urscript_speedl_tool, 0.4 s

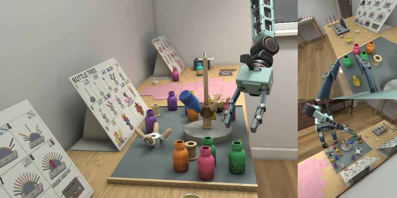R 232 321 799, -45 60 -66, -85 -6 53, 60. Base. Camera 458, -2 28 96, 100 8 0

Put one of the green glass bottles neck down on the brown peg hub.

speedl(in_tool([-0.020, -0.005, 0.040, 0.01, 0.03, 0.08]), a=5)
rq_move(145)
set_base([0.000, 0.000, 0.000])
